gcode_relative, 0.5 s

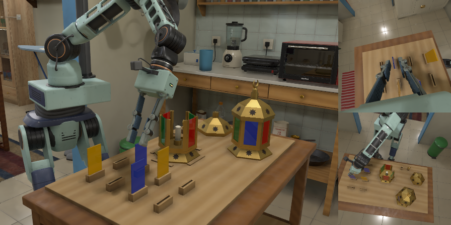R 622 -38 180, 15 -48 -86, -95 -32 1, 28. Camera 1311 -483 480, -75 60 -28, 62 79 2

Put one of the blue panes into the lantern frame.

G91 G1 X6.7 Y-8.6 Z-25.4 A-0.2 B0.0 C-2.9 S28.0
